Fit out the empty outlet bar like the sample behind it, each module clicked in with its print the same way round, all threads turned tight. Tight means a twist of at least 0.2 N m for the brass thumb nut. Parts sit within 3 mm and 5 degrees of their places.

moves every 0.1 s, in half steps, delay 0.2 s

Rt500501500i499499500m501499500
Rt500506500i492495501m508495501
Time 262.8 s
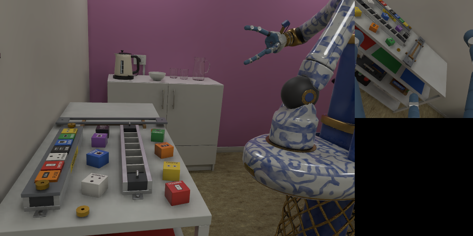C516 R576502531412525460456487589142t500418647i571541647m429541647e637461479

Rt500506500i476486506m524486506
Rt500507500i471483505m529483505
Rt500508500i471483502m529483502
Rt500509500i471483498m529483498
Rt500509500i473485495m527485495
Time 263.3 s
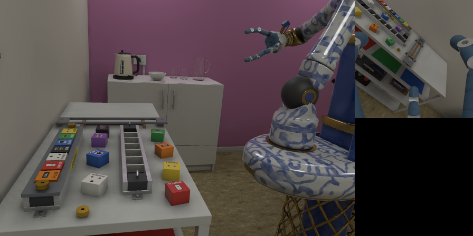C516 R576502531412525460456487589112t500425647i551529652m449529652e637461479

Ri480489495m520489495
hold
hold
hold
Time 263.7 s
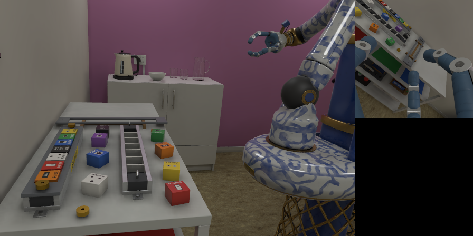C516 R576502531412525460456487589055t500436647i519511648m481511648e637461479

R498500499t500499500i499499500m501499500
R492504492500498500500t500498500
R483508484499496498500
R468514467501494496500
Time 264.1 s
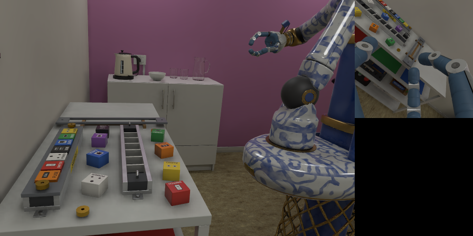C516 R575502531412525460456487589048t500436647i514508647m486508647e637461479

R453520450503492495500
R436528432502488493500e439472473
R425534421502484491500
R419538416504484491500
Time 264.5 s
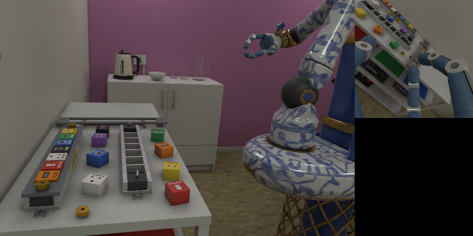C516 R568506522414528456452487587048t500435647i514508647m486508647e632458476

R419538414504484493500
R421538414504482493500
R421536414504482491500
R419538414504484491500
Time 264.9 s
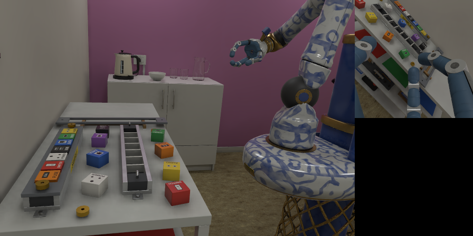C516 R551515504422534447441489580048t500435647i514508647m486508647e621454469

R419538414504484493500
R419538414504484493500
R419536416504484493500
R419536416504484493500
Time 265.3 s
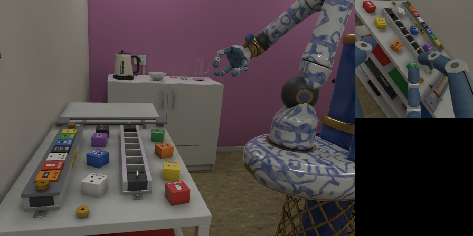C516 R534523486431540439431491572048t500435647i514508647m486508647e620453469

R417538415506484492500
R417538415507486494500
R417536415505486495500
R417536415505484495500
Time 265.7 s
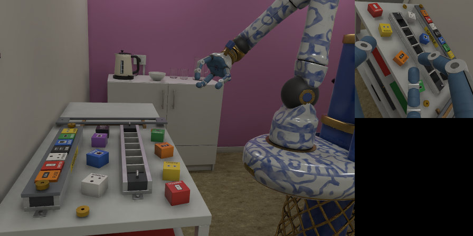C516 R518532467442546433422493562048t500435647i514508647m486508647e607451471

R417536415505484495500
R417534415505484495500
R415534415505486497500
R414536413507486496500
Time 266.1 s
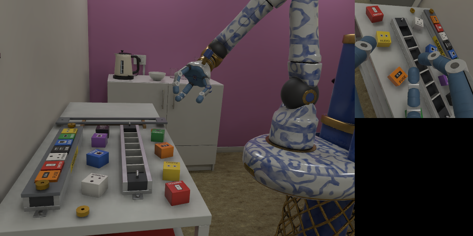C516 R501540449453551428415495552048t500435647i514508647m486508647e587452468

R414534413507484496500
R414534413505484497500
R412536412505484497500
R414534411505486497500e420552449
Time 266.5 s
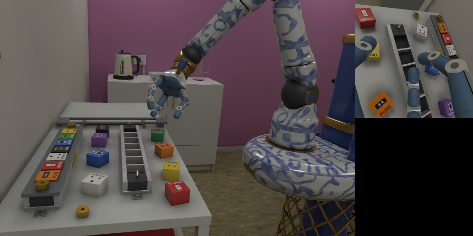C516 R484549430464557426409497542048t500435647i514508647m486508647e568457460

R414534411507486496500
R414534411507486496500
R417532417506486498500
R426528425504486499500
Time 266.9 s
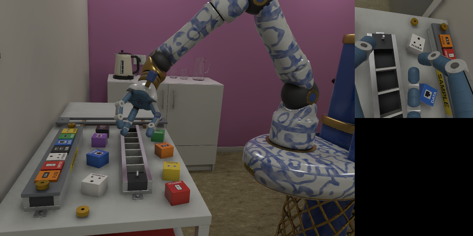C516 R468557412476562425405499530048t500435647i514508647m486508647e550468450

R439526436504490499500
R457520456504494501500
R474514472502496501500
R486504487
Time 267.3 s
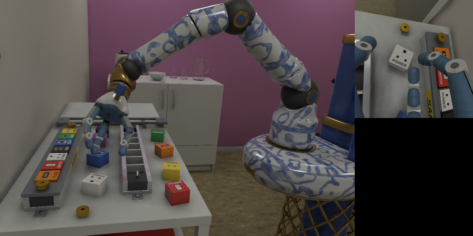C516 R454564397484565426402501521048t500435647i514508647m486508647e537482442

hold
hold
hold
hold
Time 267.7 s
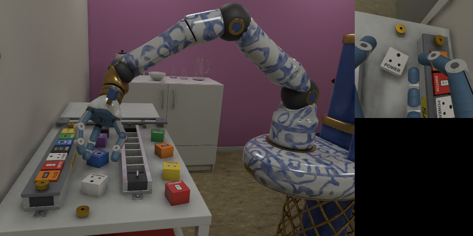C516 R452566395485566426402500520048t500435647i514508647m486508647e534487441

hold
hold
R500498500
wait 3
R498506501
R498514499
R495528497500502500500
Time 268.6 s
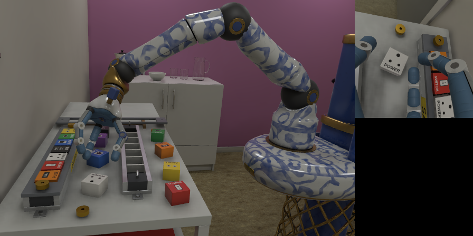C516 R452566394485566426402500520048t500435647i514508647m486508647e534486441

R493536498500504500500
R493538498
R495536497500502500500e490520492
R498536499e490520492
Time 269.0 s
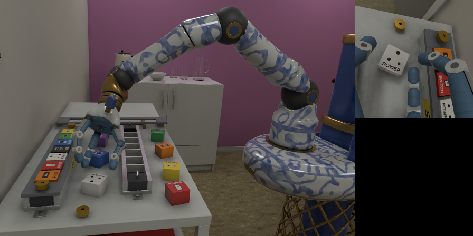C516 R451572394484566426402500522048t500435647i514508647m486508647e532489441

R500534500e490518494
R501528502
R500520500
hold
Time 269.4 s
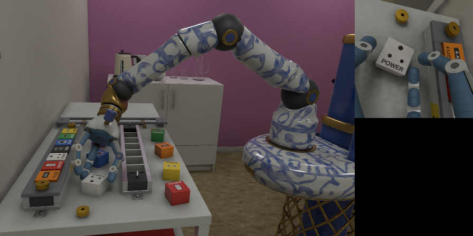C516 R450579394483566426403500522048t500435647i514508647m486508647e530493439

R500504500
hold
hold
R500498500t500510501i497499500m503499500
hold
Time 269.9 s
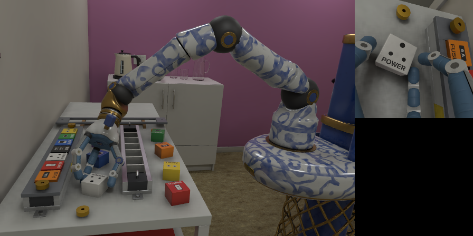C516 R450581394483566427403500522048t500435647i514508647m486508647e529495439

Rt500510501i497499500m503499500
Rt500510500i498498500m503498500
Rt500510500i497498500
Rt500510500
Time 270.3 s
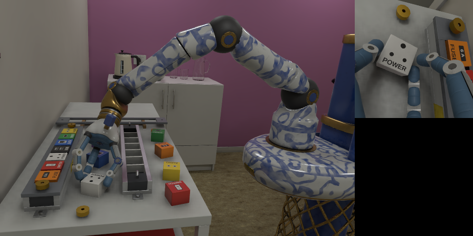C516 R450581394483566427403500522037t500446648i511507647m489507647e529495439

Rt500510499i497498499m503497499
Rt500510499i497496499m503496499
Ri497494498m502494498
Rt500509499i497493497m503493497
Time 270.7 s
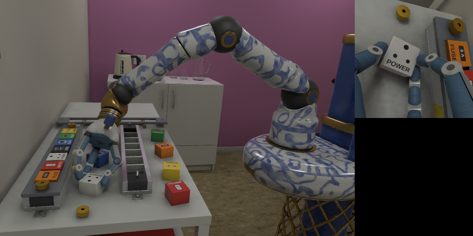C516 R450581394483566426403500522033t500452648i510508648m490508648e529495439

hold
Ri497493497m503493497
R500498500
R500486500
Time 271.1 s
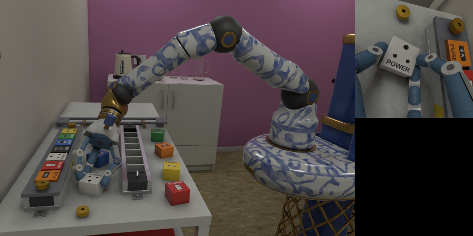C516 R450581394483566427403500522032t500451648i510507647m491507647e529495439

R500470500
R503446503498502501500
R506430507498506501500
R514430521498516499500
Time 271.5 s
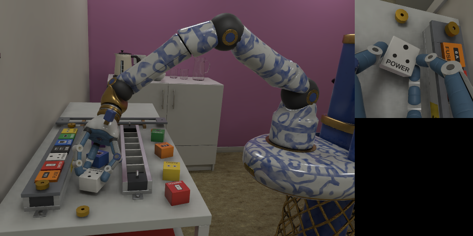C516 R450577394483566427403500522032t500451648i510506647m491507647e530493439

R525442539497530497500
R537464560495546497500
R549484574493560498500e578422514
R555498582493568498500e580428514
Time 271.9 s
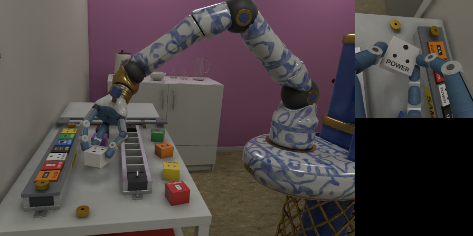C516 R453564400472564429408501538032t500451648i510506647m491507647e538481442

R557502588493572498500e581438515
R558504592494572500500e575448511
R556506586494570500500
R549508574496562499500
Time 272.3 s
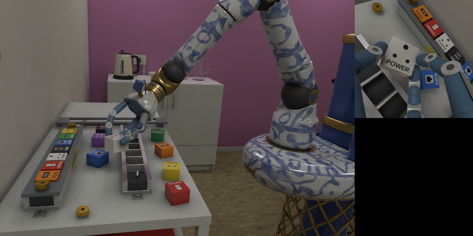C516 R463562418440560447437506578032t500451648i510506647m491507647e555466445

R537512560496550499500
R523514539498534501500
R510516522501520502500
R503512510
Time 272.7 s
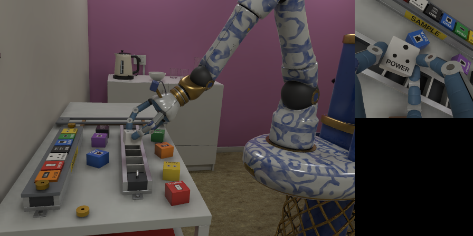C516 R472564434424559473473509596032t500451648i510506647m491507647e566460445

R499504502500504500500
hold
hold
R498512501502502501500
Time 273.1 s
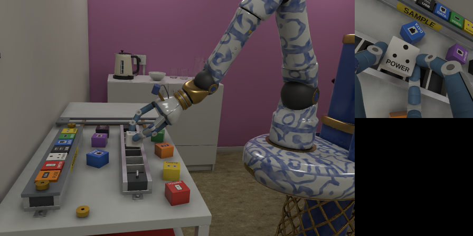C516 R473566436422558478479509597032t500451648i510506647m491506647e566461442

R498524501502506501500e486518464
R499528498e485522460
R499522498e487518468
R500514500
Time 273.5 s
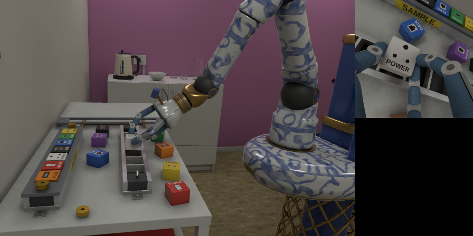C516 R472569436421558480481508598032t500451648i510506647m491506647e565463438

R501508502
R503502505
R504502507502500499500
R503504503505500497500
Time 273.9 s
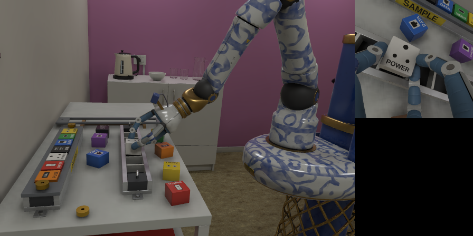C516 R472572436421558480481508598032t500451648i510506647m491506647e562466434

R500506500509500494500e509500487
R499504498512500491500
R497504497512500492500e511502480
R497504497509500494500
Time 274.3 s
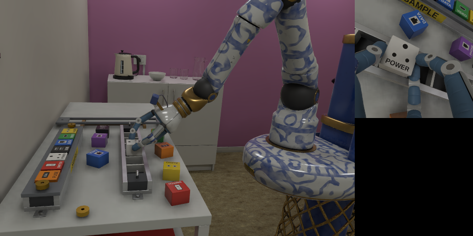C516 R473573436423561483481504598032t500450648i511505647m492506647e563466433

R497504497505500497500e505506482
hold
R500498500502500499500
hold
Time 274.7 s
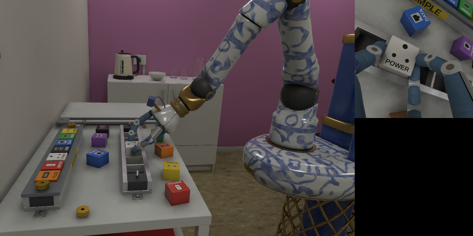C516 R472573436425565486481499598032t500450648i510505647m492506647e565466430

hold
R500500500t500491500i502501500m497501500
hold
Rt500491499i503501500m498502500
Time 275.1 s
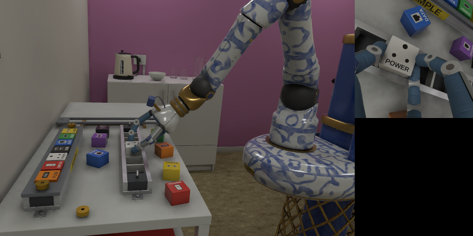C516 R472573436425565487481498598032t500450648i510505647m491506647e565466430

Rt500491499i502501500m497502500
Rt500492499i500501500m499501500
Ri500501500m499500500
Ri501501500m499500500
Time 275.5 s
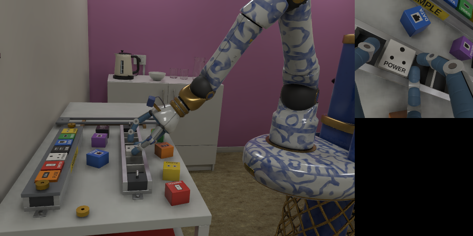C516 R472573436425565487482498598044t500437647i512506647m488508646e565466430

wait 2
R499498504t500501500
R500494508e502498499
R500484506e511494501
R503476505e517486510
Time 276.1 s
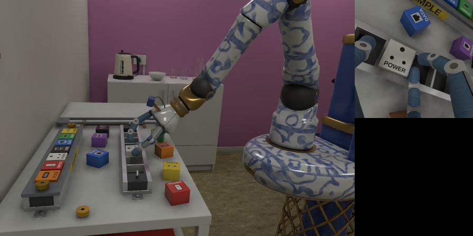C516 R472573436425565487481498598048t500434647i513508647m487508647e565466430

R512476513499494498500e517478531
R523482525501486496500
R541490543502476493500
R556496555502466491500
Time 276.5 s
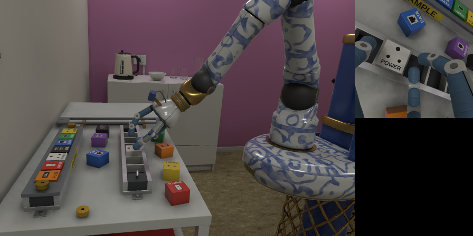C516 R473569438426565486480499598048t500435647i513508647m487508647e568463433

R562496560501462489500
R559498557501466489500
R547508543502474491500e497494544
R531518529502482493500
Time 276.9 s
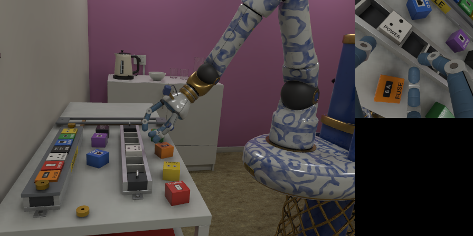C516 R483568448434570472460499591048t500435647i513508647m487508647e570458448

R514522515501490496500
R503518505
R501510502
R500504500
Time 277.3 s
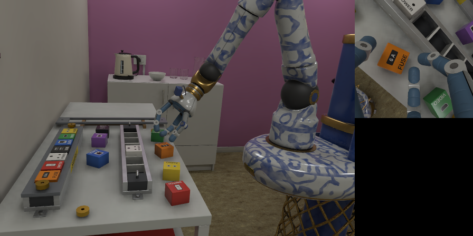C516 R491571455442573464447500585048t500435647i513508647m487508647e567458453

hold
hold
R498508501
R498516501
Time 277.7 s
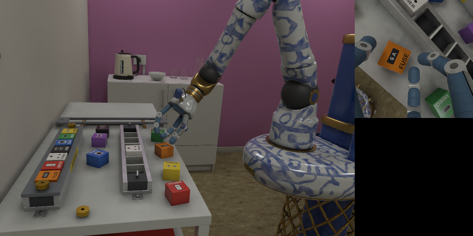C516 R491572455442573464447500585048t500435647i513508647m487508647e566459453

R498526501
R498532501500498500500
R500530500
R500522500
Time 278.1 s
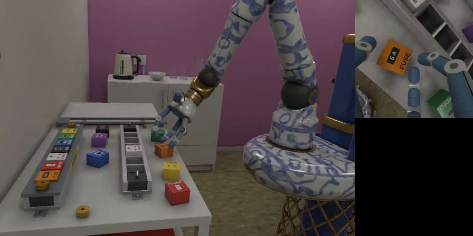C516 R491576455442573464447500585048t500435647i513508647m487508647e562461451

hold
R500502500
R500500500
hold
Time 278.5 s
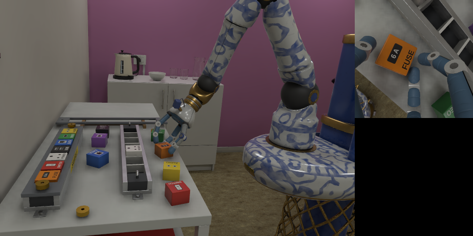C516 R491580455443573463446500584048t500435647i513508647m487508647e557464449

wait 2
Rt500510501i497498500m502498500
hold
Rt500510501m502498500
Rt500510500i497498499m503499500
Rt500510500m503499500
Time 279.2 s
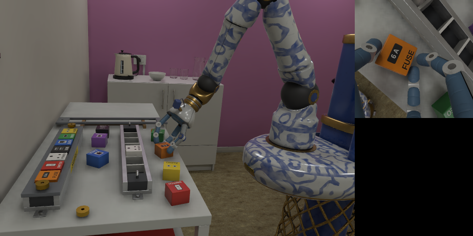C516 R491580455443573463446500584039t500443648i511506647m489506647e556464449

Rt500510500m502499500
Rt500510499i497498499m503497499
Rt500511499i497497499
Ri498495499m502495499
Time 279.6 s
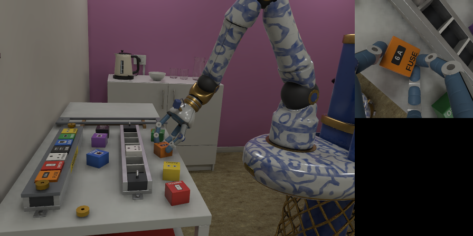C516 R491580455443573463446500584033t500451648i510507647m490507647e556464449

Ri498494499m502493498
Ri497493498m503493497
Ri497493497
hold
hold
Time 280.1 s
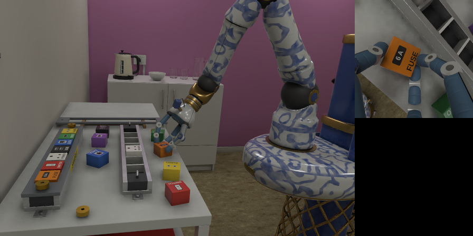C516 R491580455442573463446500584032t500452648i510507648m491507647e557464449

R500486500
R500470500
R499446498500504500500
R498432494500508500500
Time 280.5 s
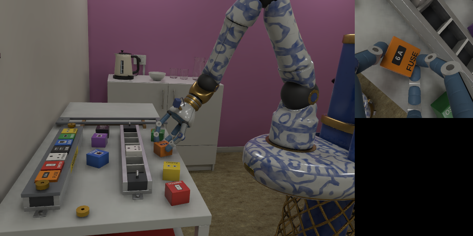C516 R490579455443573463446500584032t500451648i509507647m491507647e557463449

R497432482498518501500
R497444472498530501500
R493468460498542501500
R494488456498548501500e536494474
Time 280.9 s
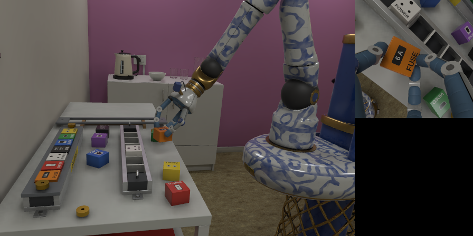C516 R490566453439573469455501589032t500451648i509507647m491507647e573456455

R496502454498548501500e521504440
R498508455498548499500e520514404
R497506459498546501500e529530368
R493500458501546502500e540546350
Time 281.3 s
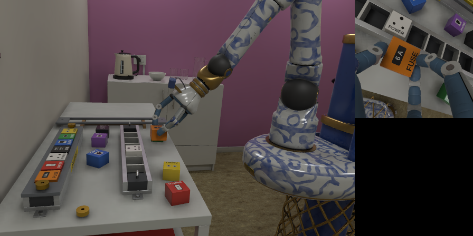C516 R489563444432572489487502599032t500451648i509507647m491507647e582453451

R488496447501556504500
R483496438500568506500
R483498430500576506500
R485498429502576506500
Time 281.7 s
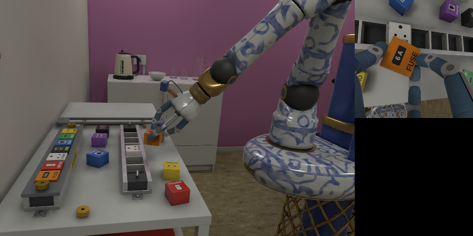C516 R487563434432571515525504597032t500451648i509507647m491507647e590462423

R485498429502576506500
R484496432502576506500
R484496434502574506500e404550480
R483496436501570504500e390556492
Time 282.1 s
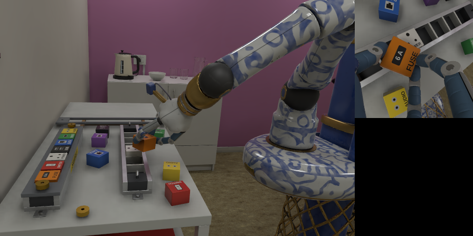C516 R485563420446569549571506570032t500451648i509507647m491507647e589477404

R486500448501558504500e398556498
R490506463501546502500e415554500
R492512479501530502500e442542501
R495516491500514500500e466528499
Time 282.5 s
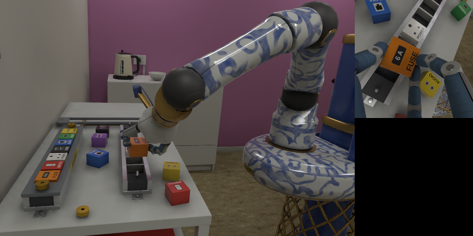C516 R483563408472567569595508530032t500451648i509507647m491507647e569488401

R497512497e485512500
hold
R501500502500500500500
hold
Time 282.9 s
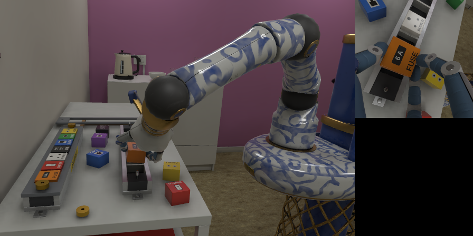C516 R483566406479567571597508521032t500451648i509507647m491507647e561495401

R500498500
R499500496
R500504494499502498500e488508501
R500512494e484510502
R499520498502502499500e486510504
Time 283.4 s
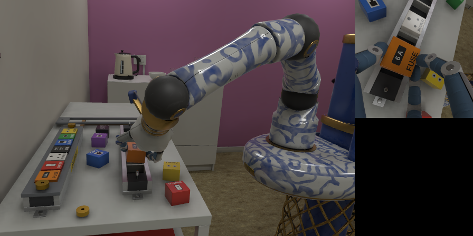C516 R483566406479567572598508520032t500451648i509507647m491507647e561495401

R502524499e488508503
R500522500e491504506
R500514500e493502506
R500508500e495500505
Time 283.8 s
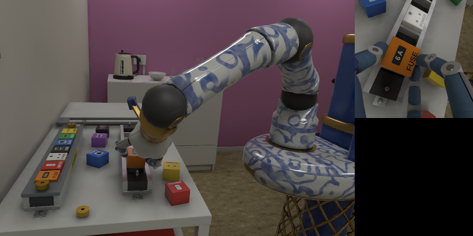C516 R483570405481566572598507519032t500451648i509507647m491507647e558497401

R504502499e497496505
R507500496e498492507
R505502497497500497500e490492511
R500504500494500491500e484494517
